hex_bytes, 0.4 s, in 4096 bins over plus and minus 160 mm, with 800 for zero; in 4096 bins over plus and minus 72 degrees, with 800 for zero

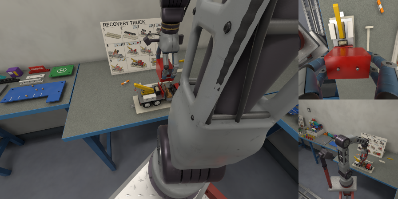R 69 293 451, 0 100 0, -19 0 98, 79, tips 18 -48 147, 18 47 147, -18 47 146, -18 -48 146. Base. Camera 1271, 0 73 68, 100 0 0

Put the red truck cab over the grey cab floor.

6ED7559367FA7FF7BF7E1800800800800800800800800800800800800800800800
